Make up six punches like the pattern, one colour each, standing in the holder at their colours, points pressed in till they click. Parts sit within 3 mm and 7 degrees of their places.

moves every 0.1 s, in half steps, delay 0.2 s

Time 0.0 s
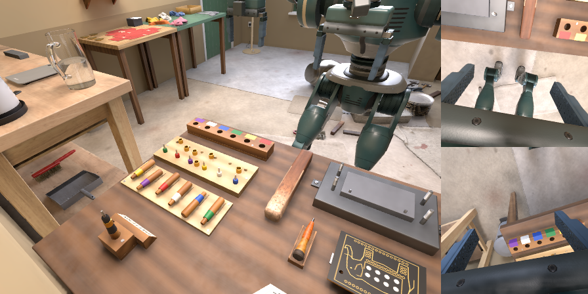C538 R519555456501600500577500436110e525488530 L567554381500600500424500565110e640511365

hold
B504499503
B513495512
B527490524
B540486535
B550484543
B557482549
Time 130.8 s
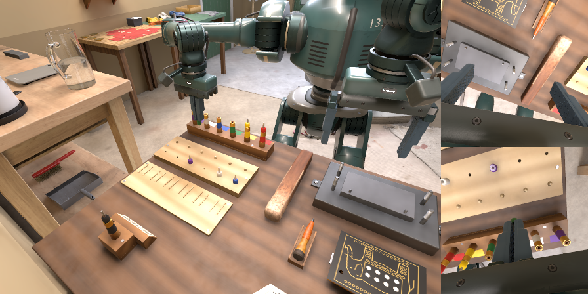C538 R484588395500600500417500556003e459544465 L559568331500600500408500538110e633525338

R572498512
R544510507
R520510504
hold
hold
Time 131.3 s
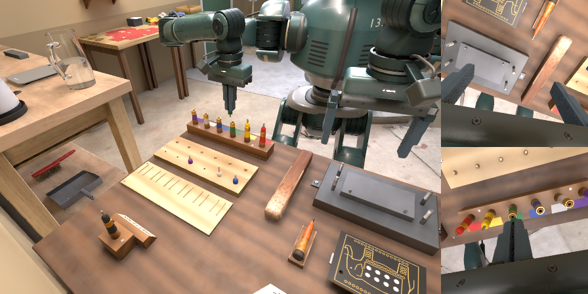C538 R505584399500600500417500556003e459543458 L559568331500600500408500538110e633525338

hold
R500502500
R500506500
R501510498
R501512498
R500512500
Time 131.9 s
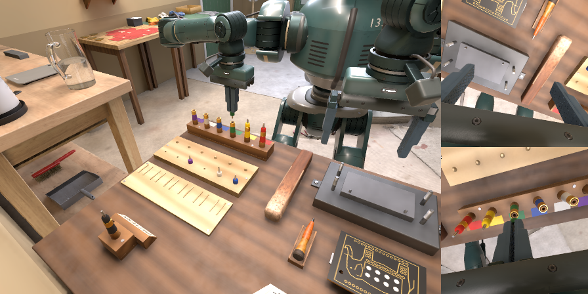C538 R505586400500600500417500556003e459543458 L559568331500600500408500538110e633525338

R499512502
R500510500
R500510500
R500512500
R500512500
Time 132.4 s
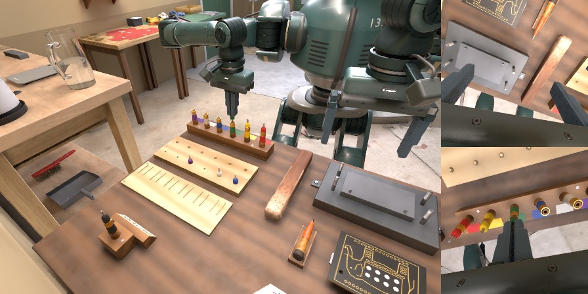C538 R505589400500600500417500556003e459544458 L559568331500600500408500538110e633525338

R500508500
hold
hold
hold
R500506500
R500512500
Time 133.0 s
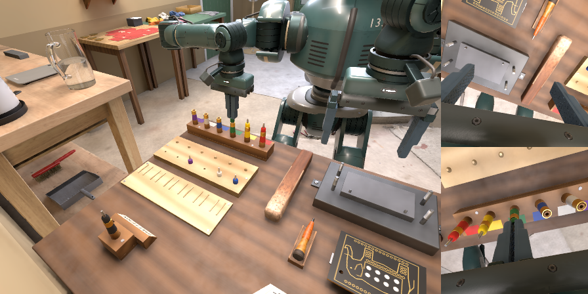C538 R505591400500600500417500556003e459545458 L559568331500600500408500538110e633525338

R500516500
R500520500
R500524500
R499526502
R499524502
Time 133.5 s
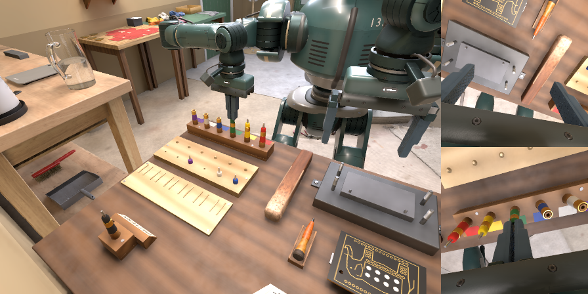C538 R506592399500600499417500556004e459545458 L559568331500600500408500538110e633525338

hold
hold
R499512502
R499504502503500499517
R499502502
hold
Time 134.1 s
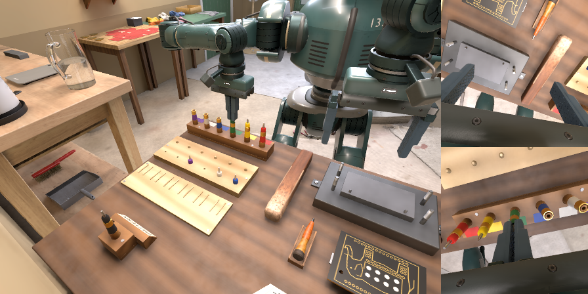C538 R505592399500600500417500556004e459545458 L559569331500600500408500538110e633525338

hold
R501500498
R495494490
R488488477
R486490452
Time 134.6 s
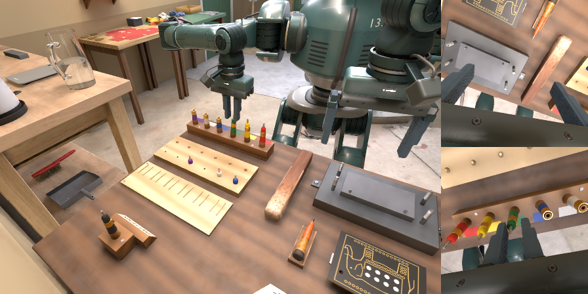C538 R505592399500600500417500556021e459545458 L559568331500600500408500538110e633525338

R487498427e503492438
R495512408
R502522400
R507530397
R509530398
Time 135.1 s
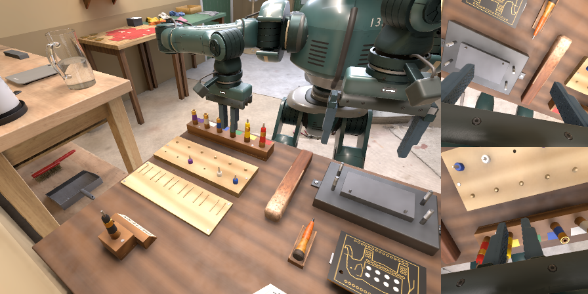C538 R503592382501600501417500556021e459544446 L559568331500600500408500538110e633524338

R507530404
R506530414
R505528437
R503522463
R499512483
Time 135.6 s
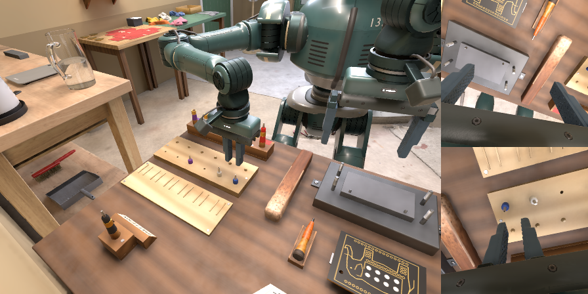C538 R505600358500600501417500556021e466548423 L559568331500600500408500538110e633525338

R500504494
hold
hold
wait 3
R499500502
hold
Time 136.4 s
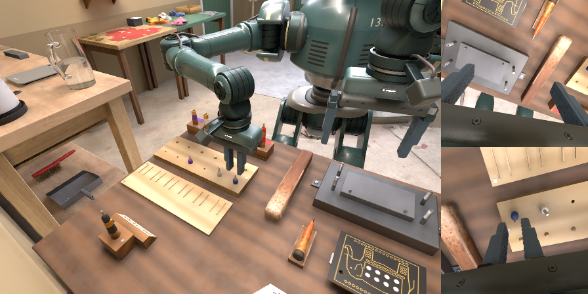C538 R505602354500600500417500556021e468549419 L559568331500600500408500538110e633525338

hold
hold
R500506500
R500514500
R500526500
R500532500
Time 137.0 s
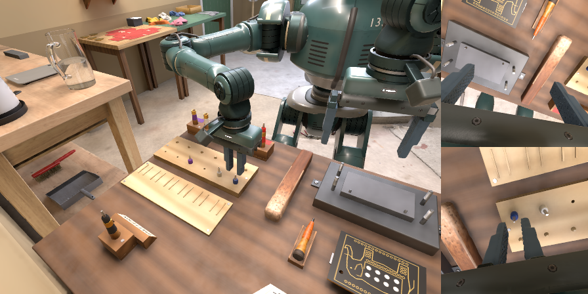C538 R505603354500600500417500556021e467549419 L559568331500600500408500538110e633525338

R502528501
R502520501
R500510500
hold
hold
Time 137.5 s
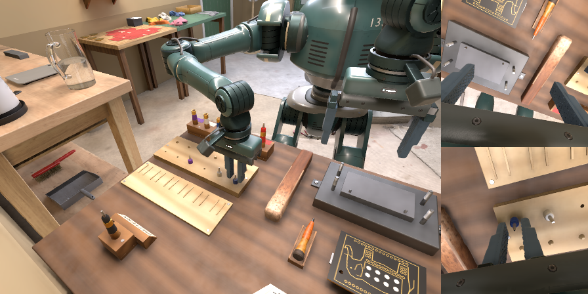C538 R505609354500600500417500556021e468552419 L559568331500600500408500538110e633525338

R500500500500500500480
hold
hold
hold
hold
hold
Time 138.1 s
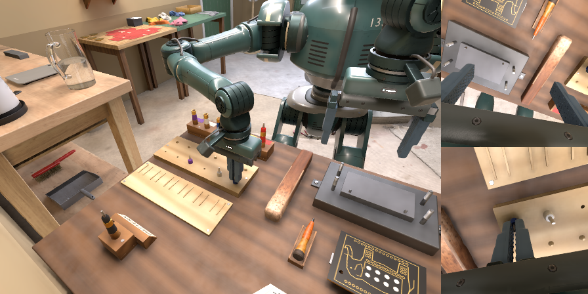C538 R505609354500600500417500556005e468552419 L559568331500600500408500538110e633525338

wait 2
R500484500e497484501
R499466504
R495446522
R491436548
R487442575
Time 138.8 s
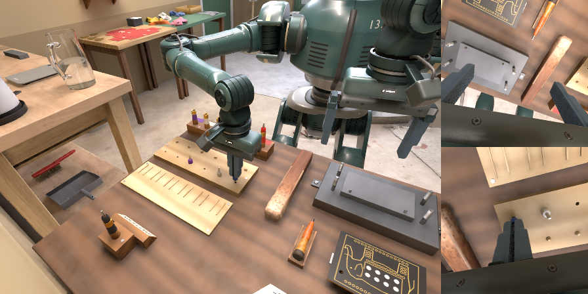C538 R505605355500600500417500556003e467550420 L559568331500600500408500538110e633525338

R483454593
R480462603
R480460605
R482462605
R482462605
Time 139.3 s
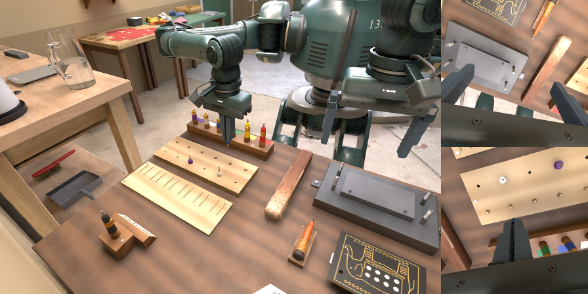C538 R501591377500600500417500556003e461545438 L559568331500600500408500538110e633525338

R481472601
R481484595
R486498571
R493510544
R496510520
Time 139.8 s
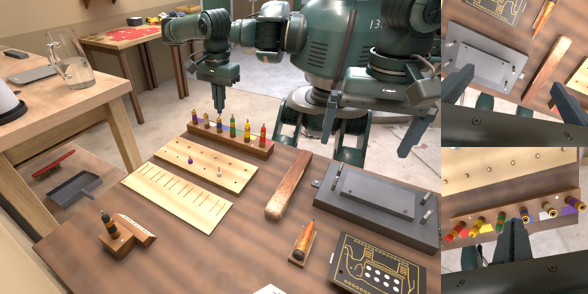C538 R496584403500600500417500556003e459544465 L559568331500600500408500538110e633525338

hold
R500500500
hold
R500502500
R500506500
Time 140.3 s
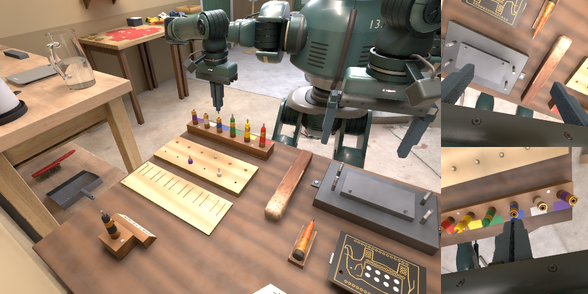C538 R495585407500600500417500556003e461545472 L559568331500600500408500538110e633525338

R500508500
R498510499
R498512499
R500512500
R503510499
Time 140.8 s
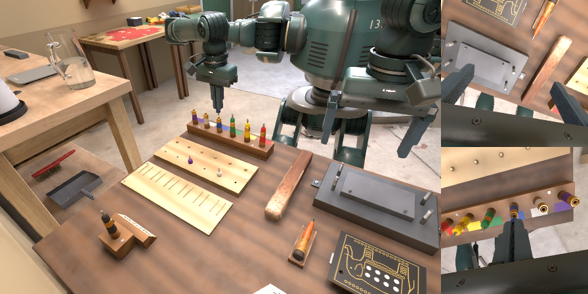C538 R495587407500600501417500556003e461545472 L559568331500600500408500538110e633525338

R501510498
R500512500
R499512502
R500510500
hold
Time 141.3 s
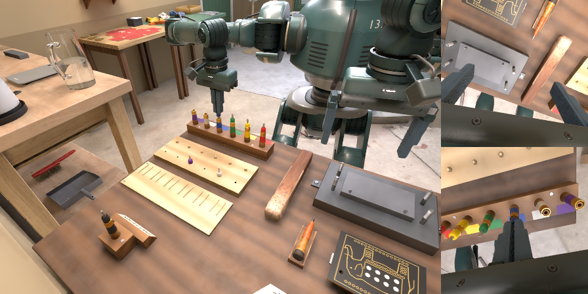C538 R495590407500600501417500556003e461545473 L559568331500600500408500538110e633525338

hold
R500500500
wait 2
R500506500
R500512500
R500514500
R499520502
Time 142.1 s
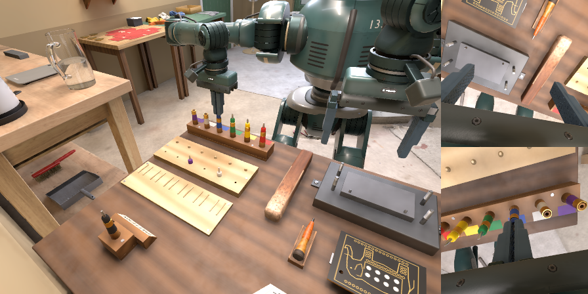C538 R495591407500600500417500556003e461546473 L559568331500600500408500538110e633525338

R499522502
R499524502
hold
hold
R501512503
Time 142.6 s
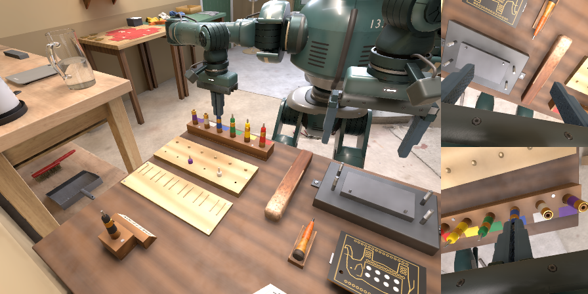C538 R495592406500600499417500556004e461546473 L559568331500600500408500538110e633525338

R501504503501500498517
R499502502
hold
hold
hold
R494494492
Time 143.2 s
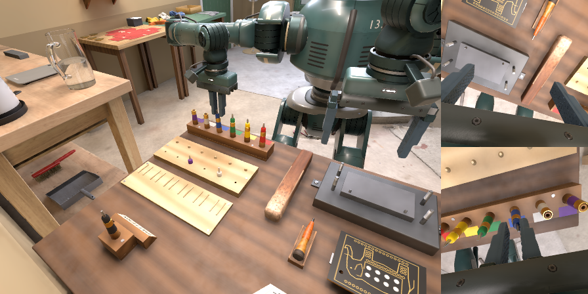C538 R495592407500600499417501556020e461546473 L559568331500600500408500538110e633525338

R488488477e496492480
R487490450e492490451
R488500425e488496425
R495512408e491500407
R503522403
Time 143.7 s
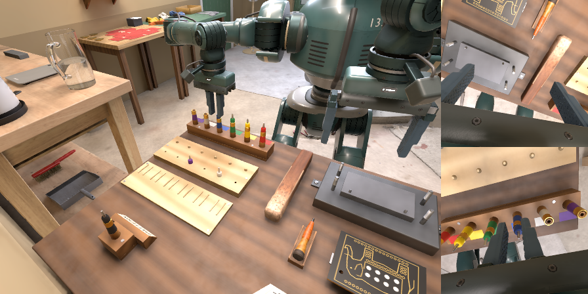C538 R493590401501600500417501556021e460545469 L559568331500600500408500538110e633524338

R507526399
R507530399
R507532404
R507532412
R505526437
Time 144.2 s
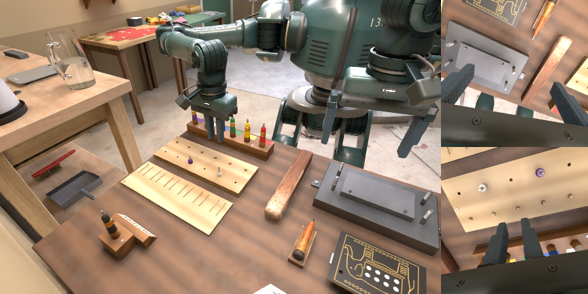C538 R494596376501600500417500556021e460546443 L559568331500600500408500538110e633525338

R503520463
R501512484
hold
hold
hold
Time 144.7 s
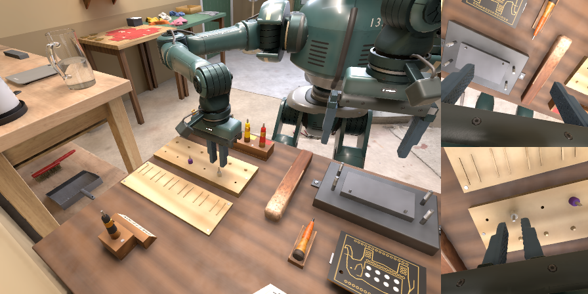C538 R495602361501600500417500556021e463549430 L559568331500600500408500538110e633525338

R500506500
R500514500
R500524500
R500530500
R500528500
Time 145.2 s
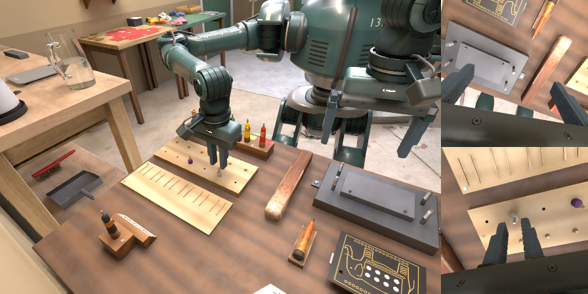C538 R495604361501600500417501556021e463549430 L559568331500600500408500538110e633525338

R500520500502500501500
hold
hold
hold
R500500500500500500480
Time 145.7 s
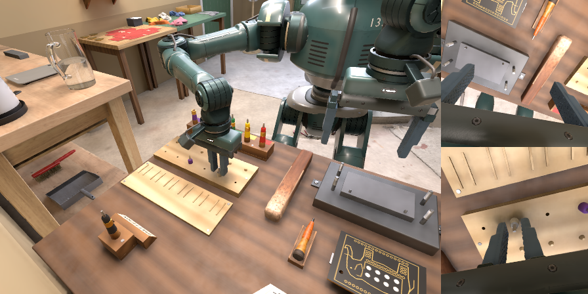C538 R495609361500600501417500556021e463551429 L559568331500600500408500538110e633525338

hold
hold
hold
hold
hold
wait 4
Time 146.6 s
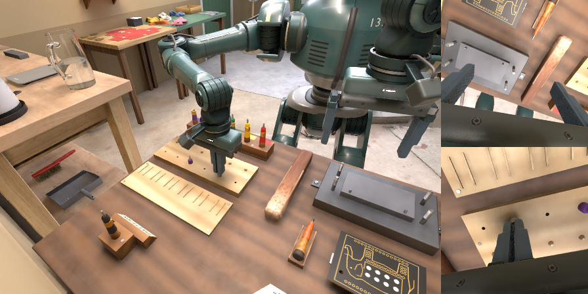C538 R495609361500600501417500556003e463551429 L559568331500600500408500538110e633525338

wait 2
R500486500e497486503
R499468504
R495446522
R492434546
R485440575
R481452595
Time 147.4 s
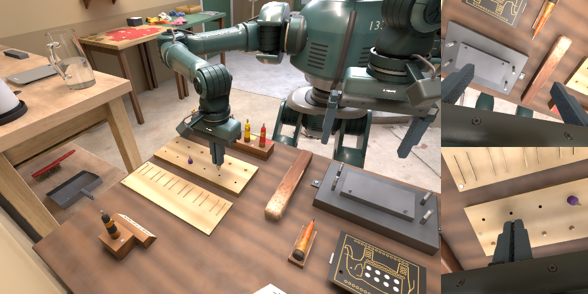C538 R494601364500600500417500556003e463548431 L559568330500600500408500538110e633525338

R480460603
R482462603
R482462603e500488605
R480462605
R480470603
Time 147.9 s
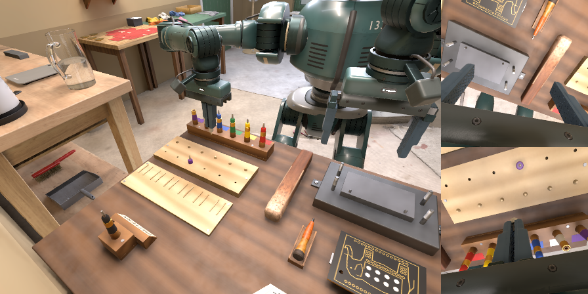C538 R489589389500600500417500556003e459545454 L559568331500600500408500538110e633525338

R483484595
R487498569
R491510543
R496510520
hold
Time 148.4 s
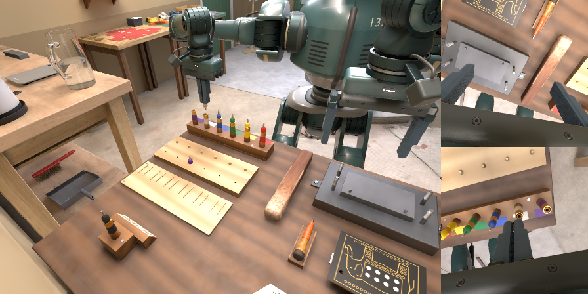C538 R485584412500600500417500556003e463544481 L559568331500600500408500538110e633525338

hold
hold
R500502500
R500508500
R498512499
R498512499
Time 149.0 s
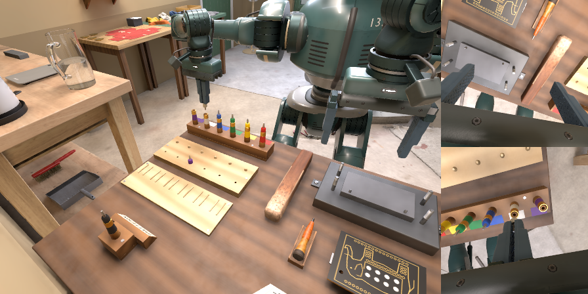C538 R485585413500600501417500556003e464545484 L559568331500600500408500538110e633525338

R500510500
R500510500
R500512500
R500512500
R500510500
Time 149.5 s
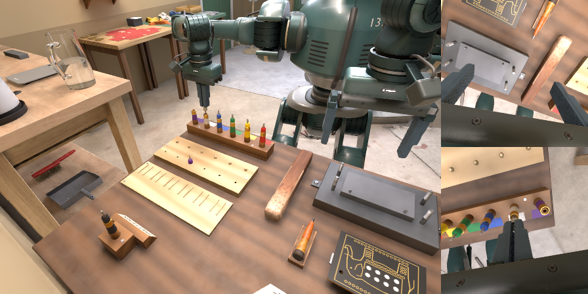C538 R485588413500600501417500556003e464545485 L559568331500600500408500538110e633525338

R500510500
R500508500
R500504500
hold
hold
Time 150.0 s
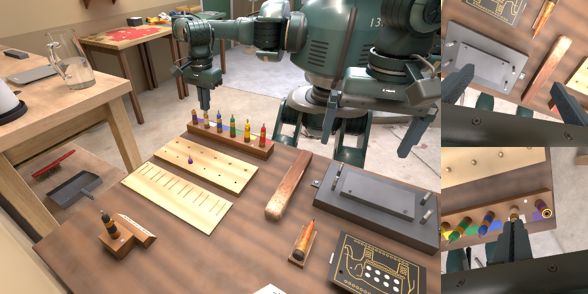C538 R485591413500600501417500556003e465545485 L559568331500600500408500538110e633525338

R500506500
R500512500
R500516500
R499522502
R499524502
R499524502
